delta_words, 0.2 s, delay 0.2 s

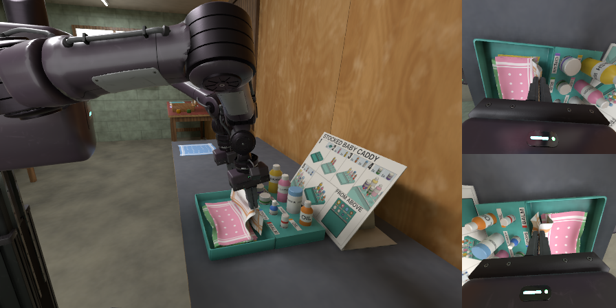R 72 366 618, 18 98 6, -94 19 -27, 2. L 15 365 810, 18 98 6, 94 -19 28, 2. Base. Camera 493, 0 32 95, 100 -1 0

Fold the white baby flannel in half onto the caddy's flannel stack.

R left 22 down 14 near 7 tipaway 3 tipright 9 close 2 L left 22 down 13 near 6 tipaway 2 tipright 9 close 2 B500500500
